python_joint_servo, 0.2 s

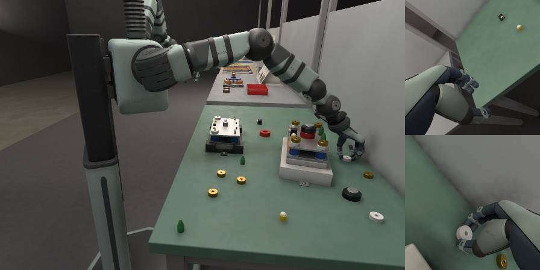R joints 108 4 -22 63 -5 -10 27, 668 -374 867, 0 -1 -100, 88 -48 0, 23, tips 12 21 105, 20 56 105, 5 57 105, -8 34 55. L joints 163 16 -55 128 -43 -14 -59, 373 388 1016, 0 -1 -100, -94 34 -1, 37, tips 12 -15 105, 20 -64 105, 5 -64 105, -8 -34 55. Torso joints 723. Base. Camera -75 -910 1248, 35 86 -37, 93 -37 1
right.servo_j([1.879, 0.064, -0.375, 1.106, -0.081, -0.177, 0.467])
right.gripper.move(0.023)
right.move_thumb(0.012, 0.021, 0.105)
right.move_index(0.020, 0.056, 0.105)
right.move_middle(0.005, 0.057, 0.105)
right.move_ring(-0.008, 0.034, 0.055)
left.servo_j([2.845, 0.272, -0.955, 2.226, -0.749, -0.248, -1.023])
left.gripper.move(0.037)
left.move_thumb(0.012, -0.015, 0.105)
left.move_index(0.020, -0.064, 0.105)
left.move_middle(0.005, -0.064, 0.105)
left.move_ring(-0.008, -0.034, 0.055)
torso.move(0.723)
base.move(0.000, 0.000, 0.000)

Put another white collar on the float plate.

right.gripper.move(0.006)
right.move_thumb(0.013, 0.032, 0.102)
right.move_index(0.019, 0.052, 0.104)
right.move_middle(0.005, 0.052, 0.103)
right.move_ring(-0.008, 0.034, 0.053)
left.move_thumb(0.012, -0.014, 0.105)
left.move_ring(-0.008, -0.034, 0.054)
